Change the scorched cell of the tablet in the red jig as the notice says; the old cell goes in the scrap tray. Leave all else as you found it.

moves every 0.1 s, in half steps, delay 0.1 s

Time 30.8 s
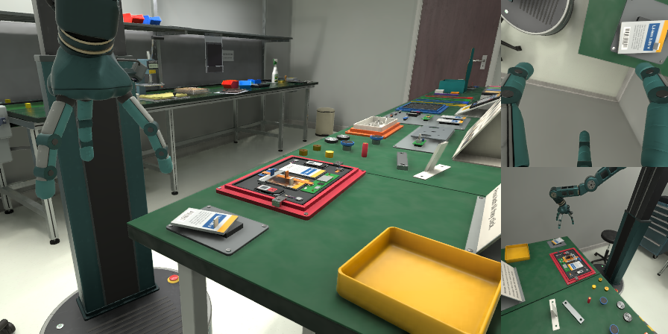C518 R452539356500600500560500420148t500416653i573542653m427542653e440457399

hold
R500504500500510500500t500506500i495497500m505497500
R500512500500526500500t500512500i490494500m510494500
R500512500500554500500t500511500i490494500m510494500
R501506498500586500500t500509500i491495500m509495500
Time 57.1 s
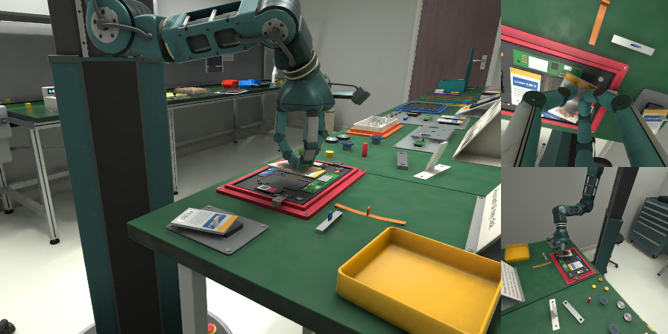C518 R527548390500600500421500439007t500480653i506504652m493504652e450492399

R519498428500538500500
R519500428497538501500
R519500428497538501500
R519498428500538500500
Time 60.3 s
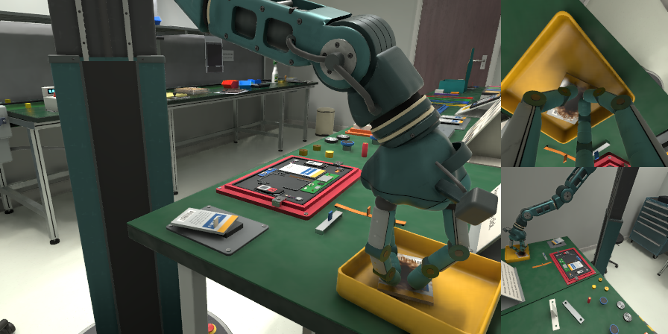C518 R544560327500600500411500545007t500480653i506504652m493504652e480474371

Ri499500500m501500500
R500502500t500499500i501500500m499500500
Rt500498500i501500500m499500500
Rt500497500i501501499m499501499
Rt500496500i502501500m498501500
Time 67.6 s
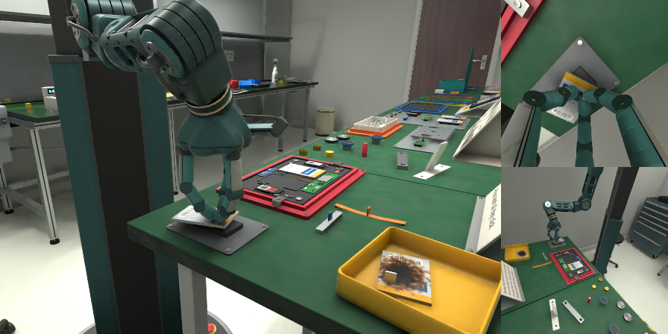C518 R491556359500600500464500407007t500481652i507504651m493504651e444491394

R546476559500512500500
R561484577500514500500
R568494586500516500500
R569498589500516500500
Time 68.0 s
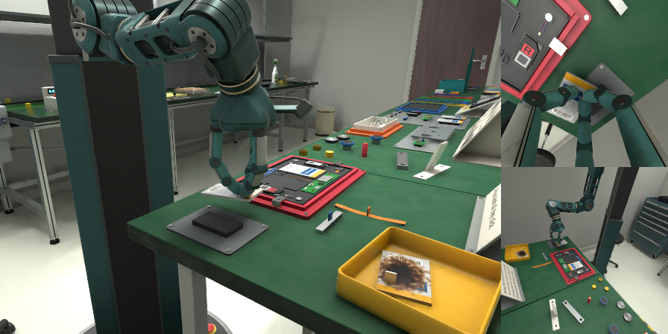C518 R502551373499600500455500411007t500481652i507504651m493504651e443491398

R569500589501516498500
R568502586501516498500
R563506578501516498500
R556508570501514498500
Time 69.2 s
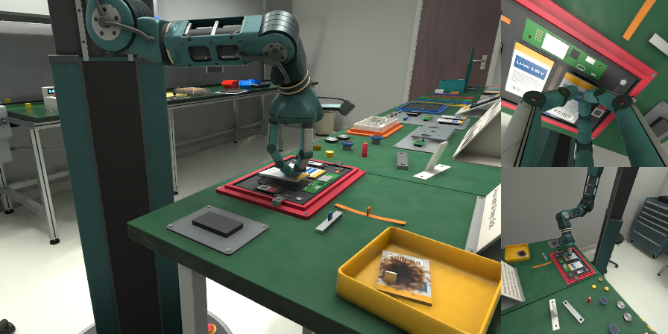C518 R524555401500600501440501420007t500481652i507504651m493504651e449491401

R500508496
R500510500
R500512500
R500510500
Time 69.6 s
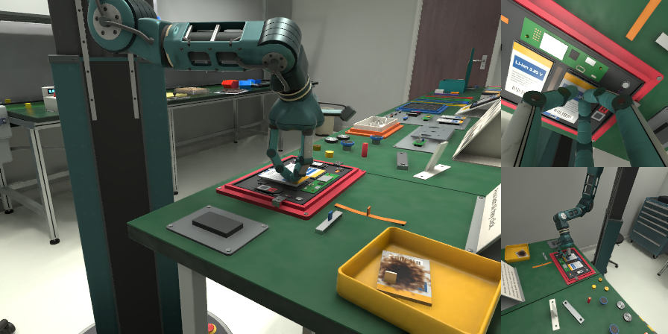C518 R523557400500600506440505420007t500481652i507504651m493504651e450491400

R500508500
R500506500
R500504500
hold
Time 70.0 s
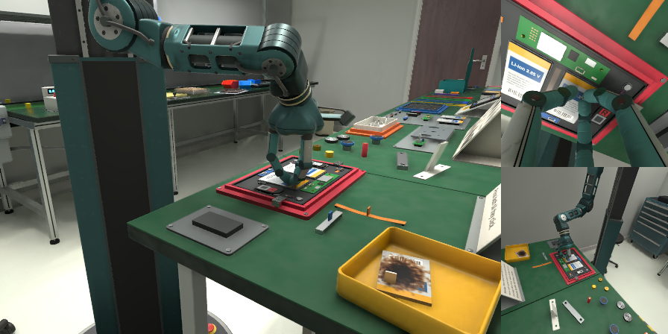C518 R524559400499600506440504420007t500481652i507504651m493504651e450491400

hold
Ri498499499m502499499
R500502500i499500500m501500500
Rt500499500i501500500m499500500
Rt500498500i501501500m499500500
Rt500497500i502501499m499501499
Rt500496500i502501500m498501500
R498500499t500495500i510506500m490506500
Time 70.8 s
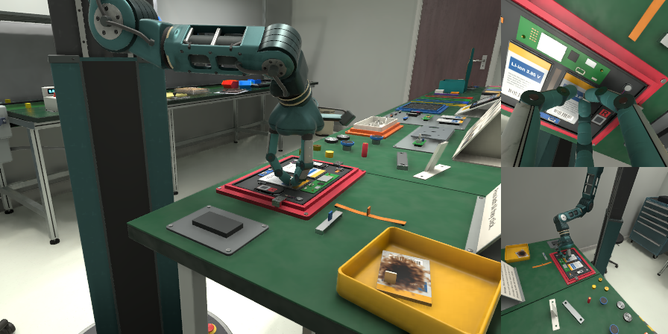C518 R524559400500600506440504420012t500478652i509505651m491505651e450491400

R498496499t500498500i512507501m488507501
R500486500t500501500i508505501m491505501
R503476499t500503500m496502501
R513474489
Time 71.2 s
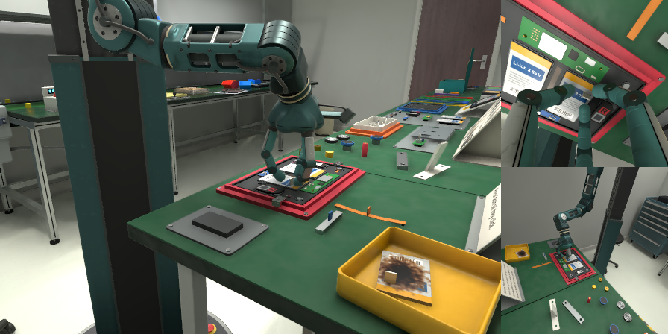C518 R524557400500600506440505420029t500476652i519511652m481511652e450491400

R527478477
R550486457497500501500
R570492444496500500500
R580496433496500500500
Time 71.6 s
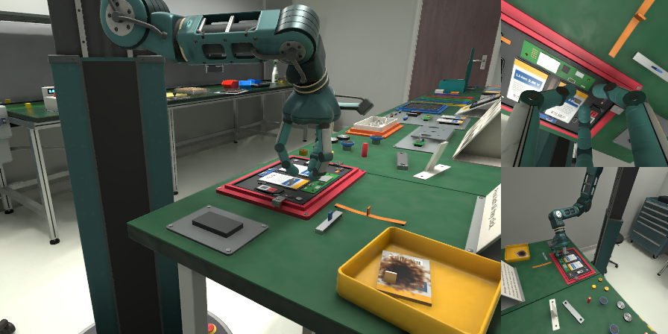C518 R531553393500600505440504420028t500478652i519511652m481511653e456489397

R583500433494500499500
R577504436494500499500
R563510447
R543514465498500499500
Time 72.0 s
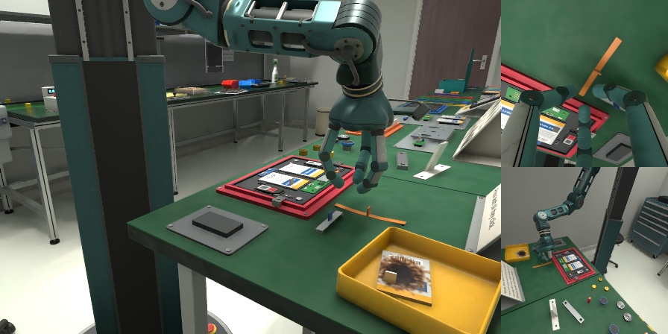C518 R549553379500600501440501420028t500478652i519511652m481511653e476481389

R522516483
R506512494498500499500
R501504498
hold
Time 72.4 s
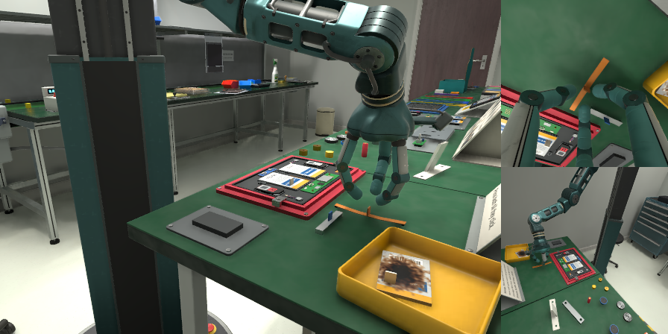C518 R553556375500600500440500420028t500478652i519511652m481511653e485474384

hold
R500506500
R502512501
R502518501
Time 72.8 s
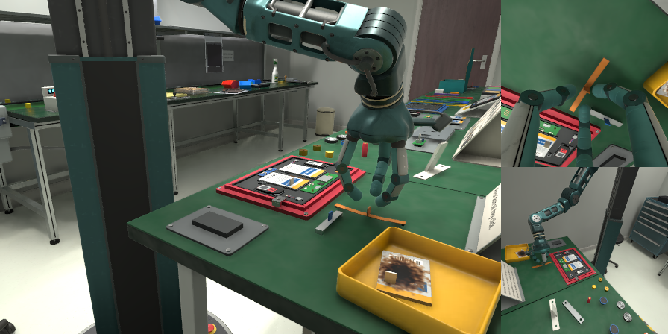C518 R553557376500600500440500420028t500478652i519511652m481511653e486474384

R500524500
R497522501
R500514500
hold
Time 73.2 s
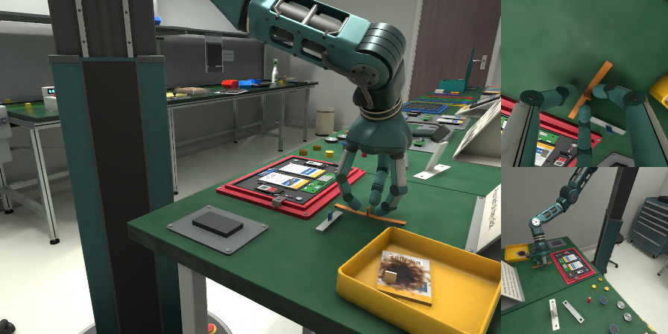C518 R553561376500600500440500420028t500478652i519511652m481511653e489471383

hold
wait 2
Rt500502500i496498501m504498501
hold
Rt500502500
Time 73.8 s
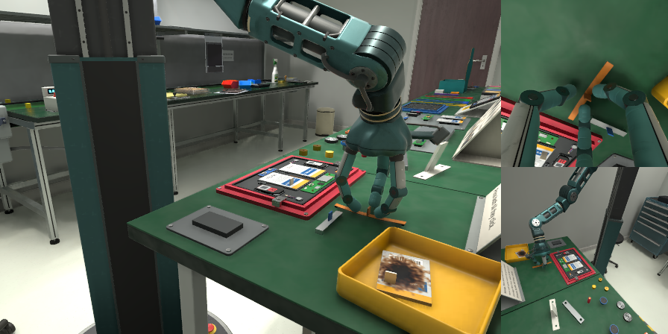C518 R553562376500600500440500420027t500478652i519511653m481511653e490471382

Ri495497499m505497499
Ri495497499m505497499
Ri495497499m506497499
Ri495497498m506497498
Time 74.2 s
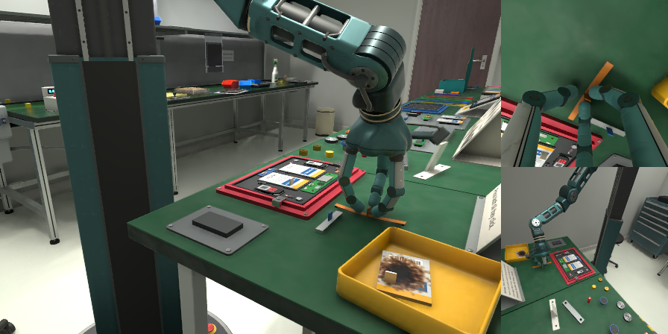C518 R553562376500600500440500420017t500480652i513508653m487508653e490471382

Ri494497498m506497498
Ri494497498m506496497
Ri495497498m506497498
Ri495497498m506497497
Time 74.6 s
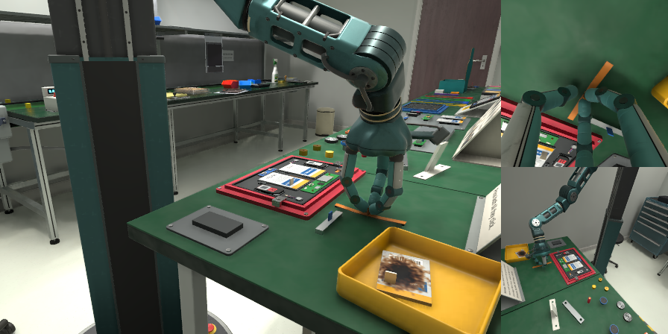C518 R553562376500600500440500420009t500480652i508505651m492505652e490471382

Ri494497498m506496497
Rm507496496
R500492500i493496496
R500484500i492495495m508496495
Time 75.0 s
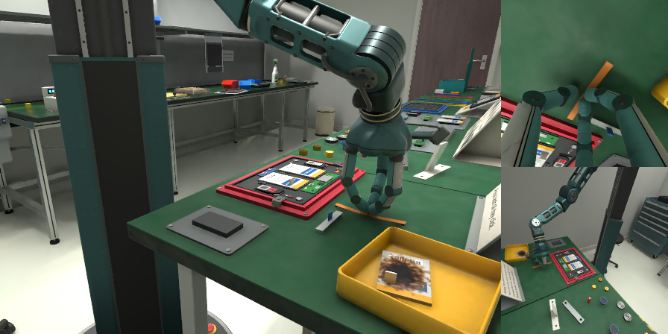C518 R553562376500600500440500420008t500480652i508504652m493504652e490471382

R498472503
R491464511
R471468530
R451478552
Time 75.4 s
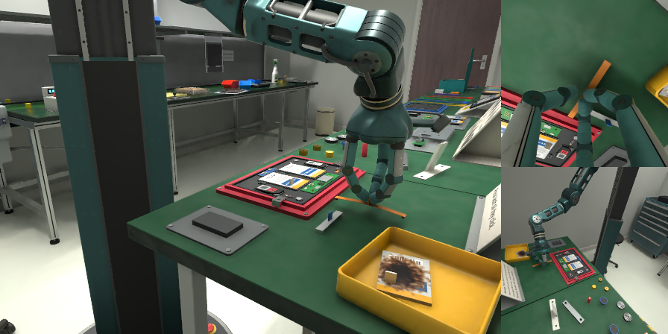C518 R553556376500600500440500420008t500480652i507504652m493504651e484475385

R436488569
R429494579
R426500584
R427502582
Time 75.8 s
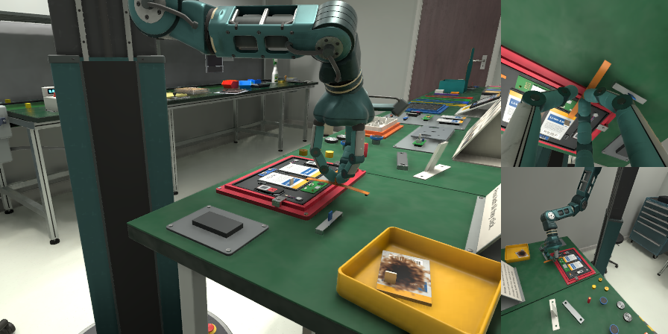C518 R540553390500600500440500420008t500480652i507504652m493504651e466486395

R433504575
R442508564
R460512544
R479514525
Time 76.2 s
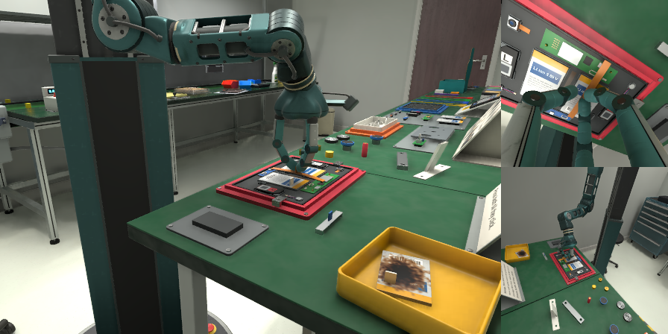C518 R525554407500600500440500420008t500480652i507504652m493504651e449491401

R492510509
hold
hold
hold
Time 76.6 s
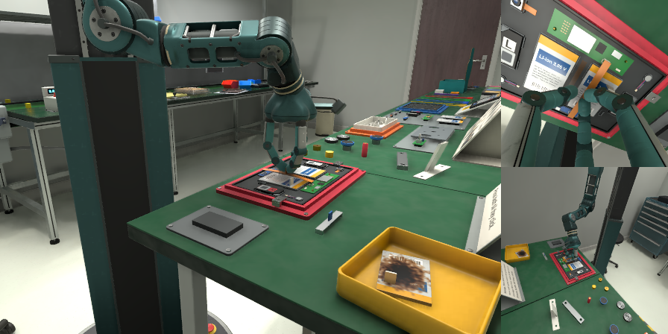C518 R523556410500600500440500420008t500480652i507504652m493504651e446491402

R500502500
R500506500
R500506500
R500506500
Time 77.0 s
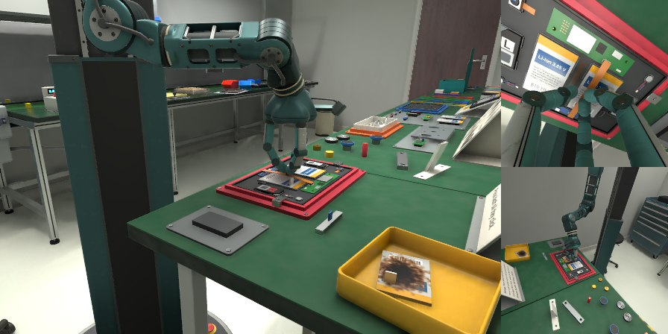C518 R522556410500600500440500420008t500480652i507504652m493504651e447491402

R500506500500498500500
R500508500
R500510500
R498516499
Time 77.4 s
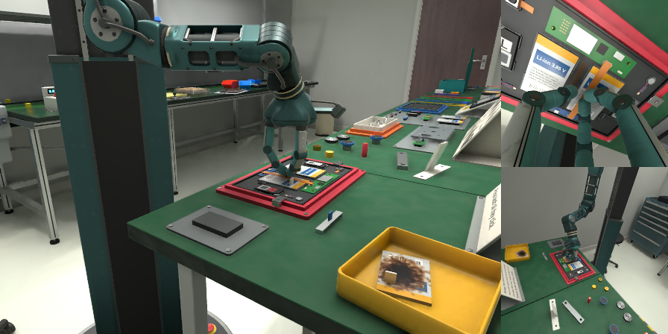C518 R523558410500600500440500420008t500480652i507504651m493504651e447491402

R498522499i494497497m506497497
R500524500
hold
R498522499
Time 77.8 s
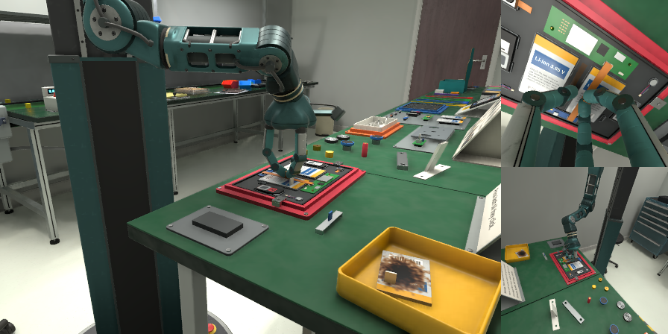C518 R523559410501600500440501420007t500480652i506504650m493504650e447491402

hold
Ri497498499m504498499
R497518501
R497510501
R498500499
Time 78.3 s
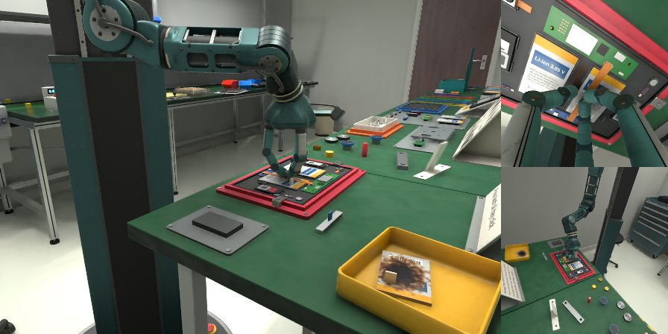C518 R523559410501600500440501420008t500480652i507504650m493504650e447491402

R500496500
R500494500
hold
R498496499
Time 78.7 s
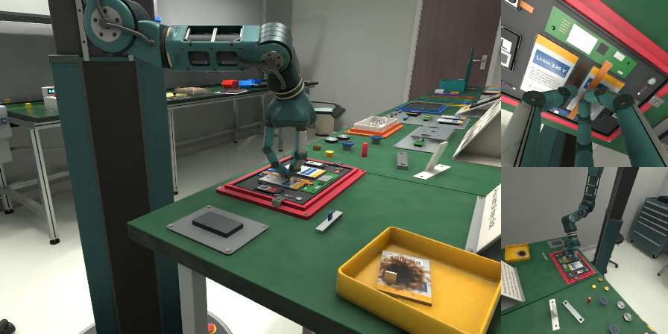C518 R523558410500600500440500420009t500480652i508504651m492505651e447491402

hold
R500498500
Ri497498498m503498498
Ri499499499m501499499
R500500500t500499500i501500500m499500500
Rt500498500i501501500m499501500
R500498500t500497500i502501500m498501500
R498490499t500497500i502501500m498501500
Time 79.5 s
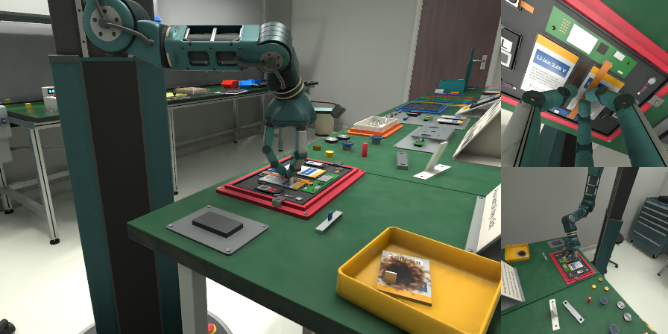C518 R523558410500600500440500420011t500479652i509505652m491505652e447491402

R499480497t500496500i506503500m494503500
R503476488t500498500i508505500m492505500
R508476475501500498500t500501500i508504501m493504501
R515482451505500496500t500503500m495503501
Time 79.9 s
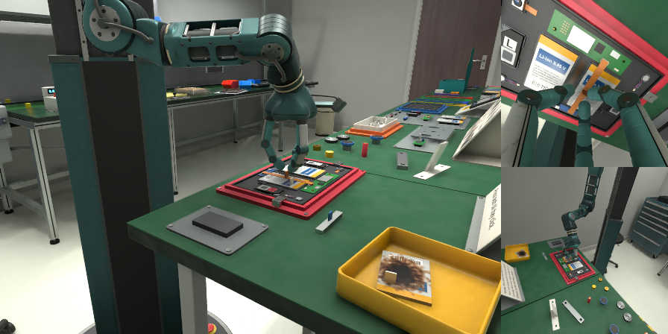C518 R523554409500600500440500420021t500475652i513508651m486508652e447491402

R520490426507500495500
R525496410507500495500
R529498403508500493500
R529500403508500493500
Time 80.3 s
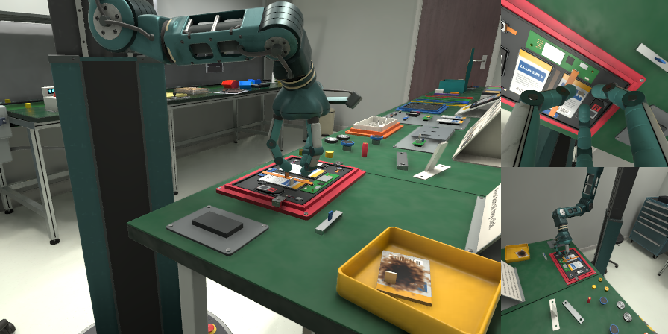C518 R527551395504600505440506420026t500478652i518510652m482511652e452490398

R528502405508500493500
R524504415507500495500
R521508429505500496500
R514512452504500498500
